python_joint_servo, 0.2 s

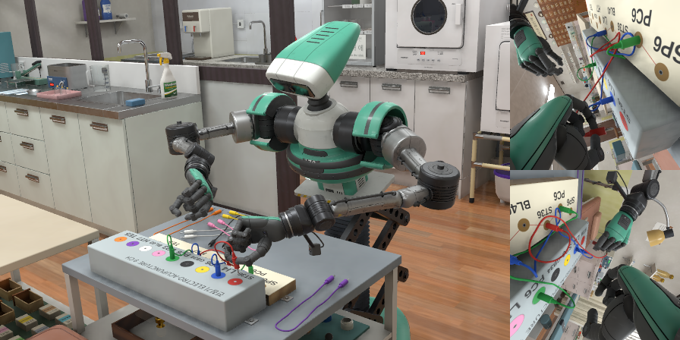R joints 103 35 -83 97 44 -33 -29, 709 11 176, 91 -2 -42, 2 100 -1, 11, tips 17 28 107, 17 66 108, 6 43 74, -10 40 66, -21 39 59. L joints 86 58 -70 89 113 -20 -108, 742 208 126, 92 -4 -40, 0 100 -8, 0, tips 17 -35 106, 21 -55 107, 7 -45 63, -10 -43 56, -22 -42 51. Torso joints 113. Base. Camera 1573 1043 676, -71 -64 -28, -66 75 -5
right.servo_j([1.799, 0.605, -1.456, 1.687, 0.766, -0.577, -0.510])
right.gripper.move(0.011)
right.move_thumb(0.017, 0.028, 0.107)
right.move_index(0.017, 0.066, 0.108)
right.move_middle(0.006, 0.043, 0.074)
right.move_ring(-0.010, 0.040, 0.066)
right.move_little(-0.021, 0.039, 0.059)
left.servo_j([1.498, 1.006, -1.222, 1.547, 1.980, -0.351, -1.892])
left.gripper.move(0.000)
left.move_thumb(0.017, -0.035, 0.106)
left.move_index(0.021, -0.055, 0.107)
left.move_middle(0.007, -0.045, 0.063)
left.move_ring(-0.010, -0.043, 0.056)
left.move_little(-0.022, -0.042, 0.051)
torso.move(0.113)
base.move(0.000, 0.000, 0.000)

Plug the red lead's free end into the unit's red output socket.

right.servo_j([1.796, 0.604, -1.457, 1.685, 0.765, -0.575, -0.510])
right.gripper.move(0.012)
right.move_thumb(0.017, 0.028, 0.106)
right.move_middle(0.006, 0.044, 0.074)
left.servo_j([1.486, 0.997, -1.219, 1.537, 1.990, -0.347, -1.911])
left.move_thumb(0.019, -0.042, 0.102)
left.move_index(0.020, -0.050, 0.104)
left.move_middle(0.007, -0.046, 0.062)
left.move_ring(-0.010, -0.044, 0.055)
left.move_little(-0.021, -0.042, 0.051)
